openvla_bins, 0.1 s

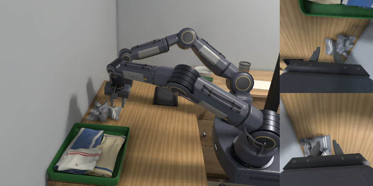R -106 14 1355, -16 87 46, 98 20 -5, 42. L -107 52 1212, -6 70 71, -99 -15 7, 42. Base. Camera 706, 2 -89 -46

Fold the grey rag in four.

127 131 129 127 128 125 98 128 128 128 128 128 128 98 128 128 128
